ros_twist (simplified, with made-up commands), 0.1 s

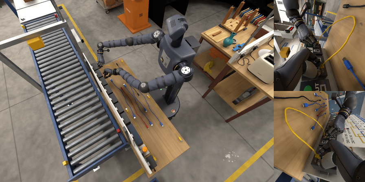R 680 -363 92, 63 16 -76, -22 98 2, 4, tips 16 34 124, 16 61 126, 6 45 62, -10 44 56, -22 42 50. L 650 -213 93, 67 1 -74, -21 96 -17, 5, tips 12 -31 125, 16 -57 126, 7 -45 62, -10 -43 56, -22 -42 51. Base. Camera 630 674 1227, -17 -46 -87, -93 37 -2

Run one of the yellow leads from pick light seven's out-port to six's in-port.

right_twist: {linear: {x: -0.001, y: 0.006, z: 0.001}, angular: {x: 0.00, y: 0.00, z: 0.00}}
right_gripper: {position: 0.005}
right_thumb: {thumb_x: 0.001, thumb_y: -0.019, thumb_z: 0.005}
right_index: {index_x: -0.003, index_y: 0.013, index_z: 0.001}
right_middle: {middle_x: 0.000, middle_y: 0.000, middle_z: 0.000}
right_ring: {ring_x: 0.000, ring_y: 0.000, ring_z: 0.000}
right_little: {little_x: 0.000, little_y: 0.000, little_z: 0.000}
left_twist: {linear: {x: -0.001, y: 0.006, z: 0.001}, angular: {x: 0.00, y: 0.00, z: 0.00}}
left_gripper: {position: 0.007}
left_thumb: {thumb_x: -0.001, thumb_y: 0.017, thumb_z: 0.001}
left_index: {index_x: -0.004, index_y: -0.016, index_z: 0.001}
left_middle: {middle_x: 0.000, middle_y: 0.000, middle_z: 0.000}
left_ring: {ring_x: 0.000, ring_y: 0.000, ring_z: 0.000}
left_little: {little_x: 0.000, little_y: 0.000, little_z: 0.000}
cmd_vel: {linear: {x: 0.000, y: 0.000}, angular: {z: 0.00}}
